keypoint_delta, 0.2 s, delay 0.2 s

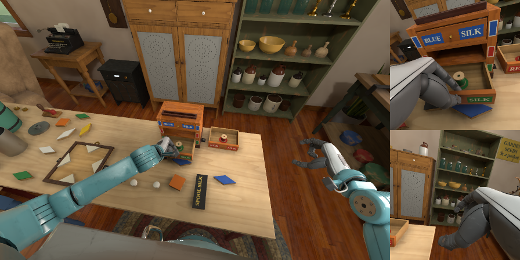R 368 450 278, -35 74 57, 48 -38 79, 41, tips 15 8 124, 15 85 125, 6 43 74. L -84 576 355, 44 89 11, 27 -1 -96, 0, tips 6 -36 124, 16 -53 126, 7 -45 62. Base. Camera 651, 0 76 64, 100 0 0

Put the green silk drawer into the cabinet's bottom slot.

R500500500498502496502498503t500500500i500501500m500500500 L501500505501499502497499510t505488497i503513495m500500500
